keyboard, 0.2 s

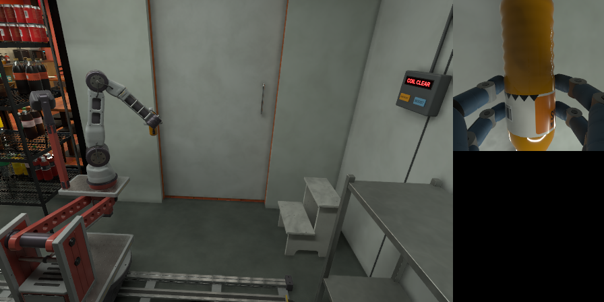R -519 515 1727, -30 26 92, -95 1 -31, 51, tips 19 -33 146, 18 35 146, -18 36 146, -18 -31 146. Base. Camera 1398, 1 39 92, 100 -3 0

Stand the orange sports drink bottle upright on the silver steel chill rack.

> x15 B 0 -3 -0.6
